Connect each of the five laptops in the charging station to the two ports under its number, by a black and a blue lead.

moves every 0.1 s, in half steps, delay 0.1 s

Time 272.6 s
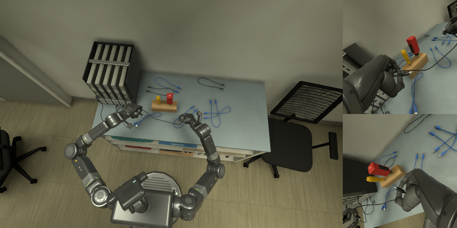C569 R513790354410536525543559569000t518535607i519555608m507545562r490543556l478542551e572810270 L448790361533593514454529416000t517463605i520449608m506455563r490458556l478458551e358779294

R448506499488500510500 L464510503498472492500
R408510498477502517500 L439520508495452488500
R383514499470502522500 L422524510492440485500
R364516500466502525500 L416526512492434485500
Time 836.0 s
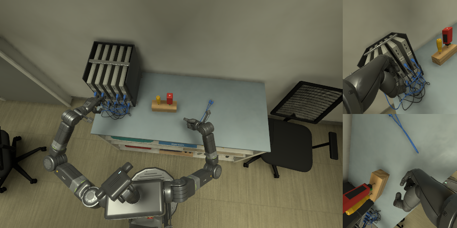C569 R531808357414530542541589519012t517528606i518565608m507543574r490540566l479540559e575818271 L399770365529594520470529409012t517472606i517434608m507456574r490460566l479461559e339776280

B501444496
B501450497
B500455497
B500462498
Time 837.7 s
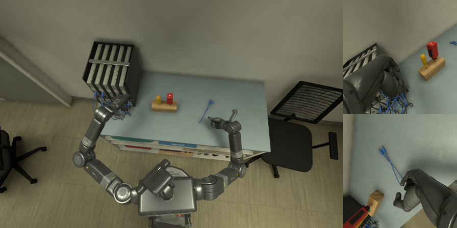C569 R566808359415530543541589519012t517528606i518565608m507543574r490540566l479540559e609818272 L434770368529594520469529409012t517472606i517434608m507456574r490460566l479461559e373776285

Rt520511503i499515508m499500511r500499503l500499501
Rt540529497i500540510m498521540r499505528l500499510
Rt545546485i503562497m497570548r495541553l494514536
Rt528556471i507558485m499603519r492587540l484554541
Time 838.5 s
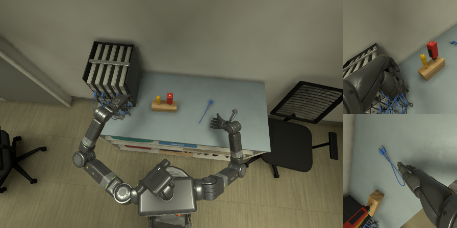C569 R566808359415530543541589519025t559603574i526638603m504648607r482639604l460617590e609818272 L434770368529594520469529409012t517472606i517434608m507456574r490460566l479461559e373776285

Rt495482512i491452525m499442518r502461516l502490507
Rt486467514i491424522m501405491r505416501l509449512
Rt474457506i496427509m502416458r507411466l516424487
Rt471460495i500455498m501454451r506443447l515436464
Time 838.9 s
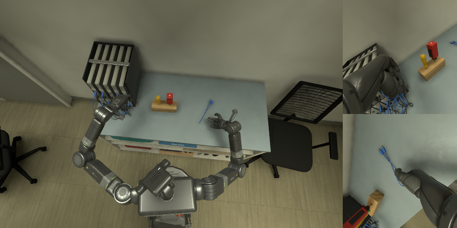C569 R566808359415530543541589519000t544574588i516565628m505556605r487558607l466567602e609818272 L434770368529594520469529409012t517472606i517434608m507456574r490460566l479461559e373776285

Rt478471493i501484497m500487474r503482459l512472460
Rt489486497i501495499m501499495l505495480
Rt494495499i501496499m500500496r500500496l501499494
R502500505500498496500t498498499l500500497
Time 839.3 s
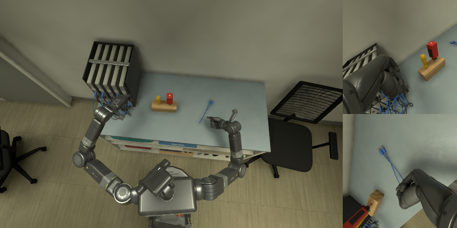C569 R566808359415530543541589519000t523546582i517550625m506544578r490540566l478538562e609818272 L434770368529594520469529409012t517472606i517434608m507456574r490460566l479461559e373776285

R508502520499496486500l500501497
R514506542494494472500t499499499
R524510565494490456500
R529516581493486446500
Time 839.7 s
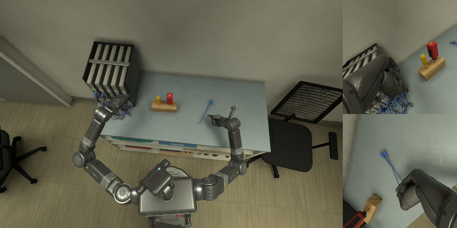C569 R569810368421549537558579519000t521544580i518548625m506544574r490540566l478539560e609812280 L434770368529594520469529409012t517472606i517434608m507456574r490460566l479461559e373776285

R532518589492486439500
R531518591490486438500
R528518592491486436500
R528520592491484436500
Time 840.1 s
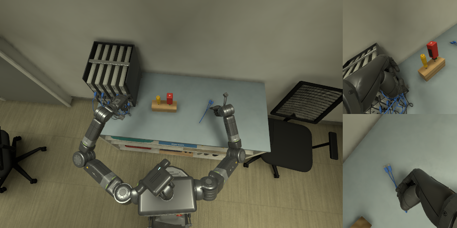C569 R576816386444579526583552522000t521544580i518548625m506544574r490540566l478539559e603801297 L434770368529594520469529409012t517472606i517434608m507456574r490460566l479461559e373776285

R525522593491484436500
R527522594491484436500
R526522591493486437500
R524520583494486443500
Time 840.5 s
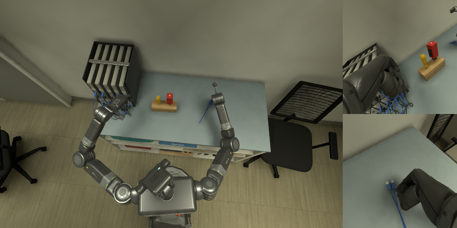C569 R583821403478596515594517529000t521544580i518548625m506544574r490540566l478539559e590791311 L434770368529594520469529409012t517472606i517434608m507456574r490460566l479461559e373776285

R516516563495488454500
R511510542497492467500
R505506521
hold
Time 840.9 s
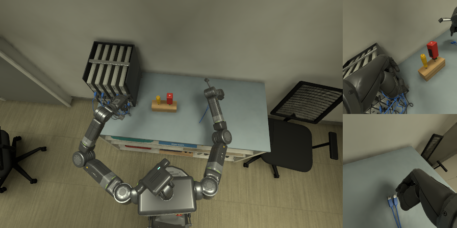C569 R586823411495599512594500533000t521544580i518548625m506544574r490540566l478539559e579786318 L434770368529594520469529409012t517472606i517434608m507456574r490460566l479461559e373776285

hold
hold
hold
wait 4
R499520497
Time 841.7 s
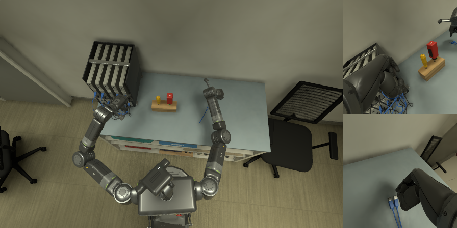C569 R585823411495599513594500533000t521544580i518548625m506544574r490540566l478539559e579787318 L434770368529594520469529409012t517472606i517434608m507456574r490460566l479461559e373776285

R499544497
R499562497
R499558497
R497544494
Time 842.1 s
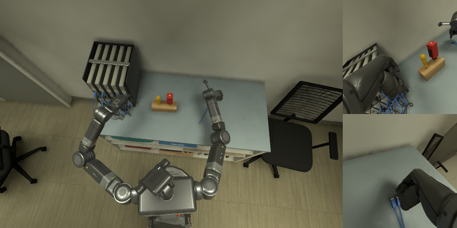C569 R585833411495599513594500533000t521544580i518548625m506544574r490540566l478539559e578791317 L434770368529594520469529409012t517472606i517434608m507456574r490460566l479461559e373776285

R495528488
R491512484
R486502479
R479498480
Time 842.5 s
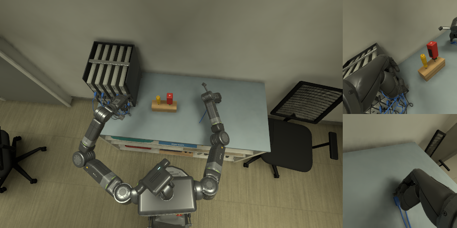C569 R584837409495599513594500533000t521544580i518548625m506544574r490540566l478539559e580795315 L434770368529594520469529409012t517472606i517434608m507456574r490460566l479461559e373776285

R474498486e501502498
R468498492
R464496499
R460496503
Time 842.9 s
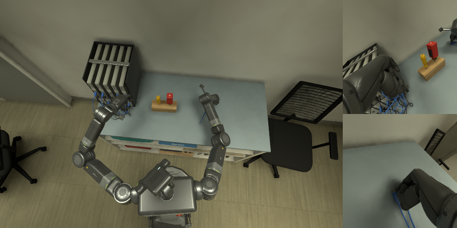C569 R579837407495599513594500533000t521544580i518548625m506544574r490540566l478539559e579795315 L434770368529594520469529409012t517472606i517434608m507456574r490460566l479461559e373776285

R460494506
R470484505
R486468501
R499442497
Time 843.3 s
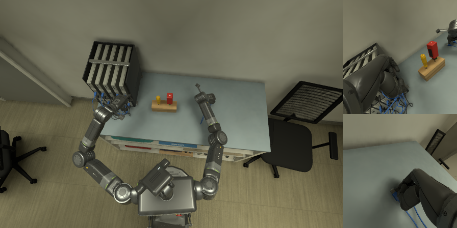C569 R572836408495599513594500533000t521544580i518548625m506544574r490540566l478539559e575794317 L434770368529594520469529409012t517472606i517434608m507456574r490460566l479461559e373776285

R505424496
R506424494
R505436496
R502462496
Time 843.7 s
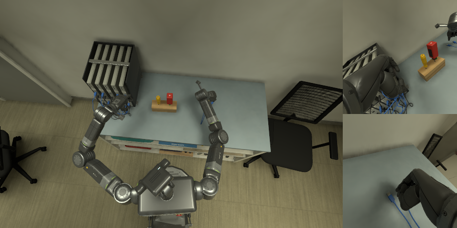C569 R572822407495599513594500533000t521544580i518548625m506544574r490540566l478539559e577789318 L434770368529594520469529409012t517472606i517434608m507456574r490460566l479461559e373776285

hold
R501496498
hold
hold
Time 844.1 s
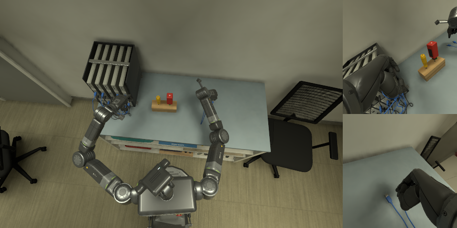C569 R573819407495599513594500533000t521544580i518548625m506544574r490540566l478539559e577788319 L434770368529594520469529409012t517472606i517434608m507456574r490460566l479461559e373776285

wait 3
R502498496
hold
hold
R501498498
hold
Rt500500502i499503501
Rt499498518i498517504
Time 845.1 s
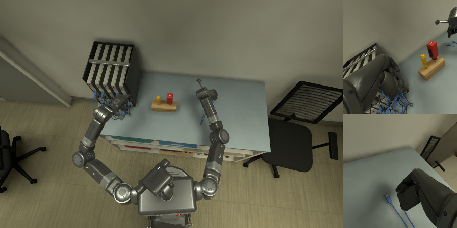C569 R573820407495599513594500533000t521544582i517549625m506544574r490540566l478539559e577788319 L434770368529594520469529409012t517472606i517434608m507456574r490460566l479461559e373776285

Rt496481538i497538504
Rt495458540i498549499
Rt495448525i500541496l501500500
hold
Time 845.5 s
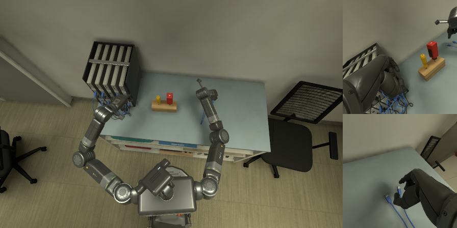C569 R573819407495599513594500533047t516508625i515596626m506544574r490540566l478539559e577788319 L434770368529594520469529409012t517472606i517434608m507456574r490460566l479461559e373776285

Rt499481499
Rt500493498i500503499
hold
hold
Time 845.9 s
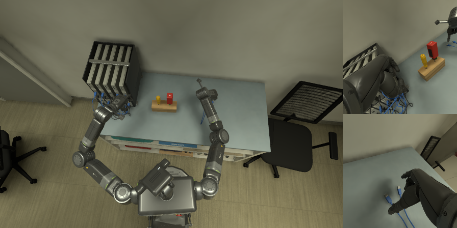C569 R573819407495599513594500533072t515488623i515606624m506544574r490540566l479539560e577788319 L434770368529594520469529409012t517472606i517434608m507456574r490460566l479461559e373776285

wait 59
Rt500508502i500493502
Rt500513502i500487502
Rt500515500i500484498
Rt500512496i500488495
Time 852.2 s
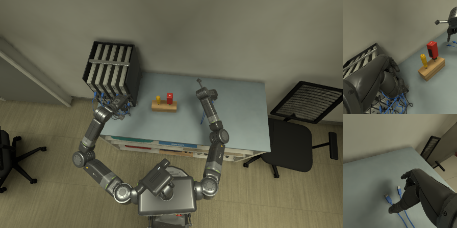C569 R573820407495599513594500533058t515497625i515596626m506544574r490540566l479539560e577788319 L434770368529594520469529409012t517472606i517434608m507456574r490460566l479461559e373776285

Rt500510491i500490488
Rt501512484i501489485
Ri501489488
Rt501511490i501490493
